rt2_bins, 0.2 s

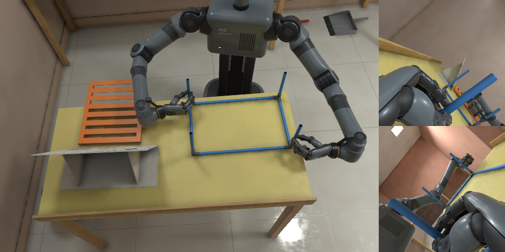R 396 -178 875, -93 37 0, 37 93 1, 7, tips 16 35 123, 25 58 125, 6 58 124, -13 40 60. L 547 305 875, -52 -85 1, -85 52 1, 7, tips 17 -34 123, 24 -58 124, 6 -58 124, -13 -40 60. Base. Camera 1215 70 2051, -48 -15 -86, -20 98 -6

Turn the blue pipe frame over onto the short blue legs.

0 128 128 132 128 128 128 255 128 128 128 128 128 128 128 128 128 128 128 127 128 128 132 128 128 128 255 128 128 128 128 128 128 128 128 128 128 128 127 128 128 128
